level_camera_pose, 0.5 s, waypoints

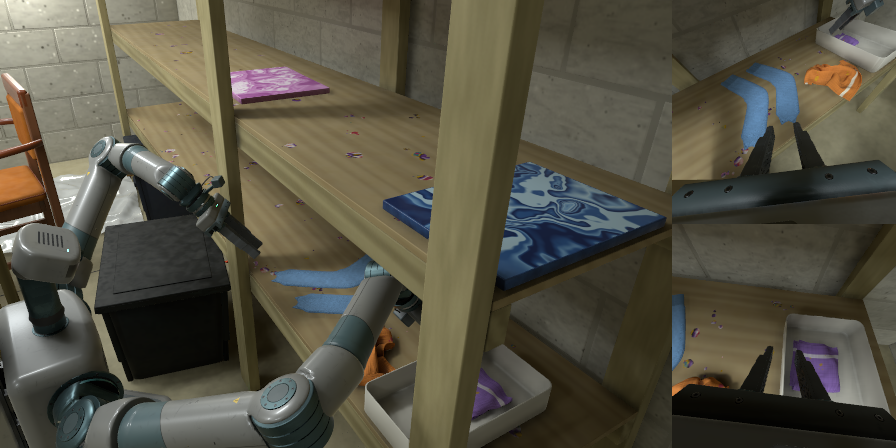R 243 767 911, 56 78 28, 45 -1 -89, 40. L -213 703 1175, 69 72 1, 1 1 -100, 36. Base. Camera 878, 0 47 88, 100 0 0
R561692478556578528545499411040 L447676544569572501501501400036 B500500500

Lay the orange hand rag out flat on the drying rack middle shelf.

R511700483549587504507501400036 L471688534560580490483500401036
